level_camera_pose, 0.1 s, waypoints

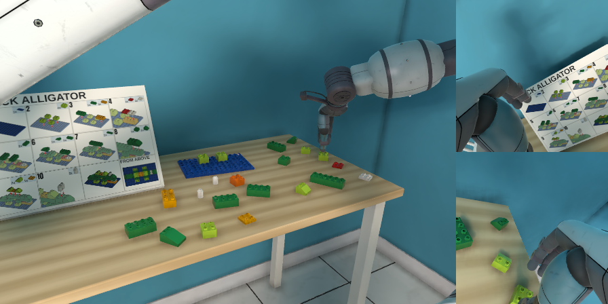R 330 399 1114, 1 100 4, 25 -4 97, 47, tips 22 24 153, 29 92 155, 6 92 154. L -411 65 672, 0 100 0, 53 0 -85, 119, tips 21 14 152, 30 -130 154, 6 -130 154. Base. Camera 1199, 0 37 93, 100 -1 0
R583600529501600504525496597047t500500500i500500500m500500500 L397516418500600500553500415119t500500500i500500500m500500500 B500500500

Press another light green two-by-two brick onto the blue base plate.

R583601529501600504525496597048t499499500i500501500 L397517418500600500553500415119
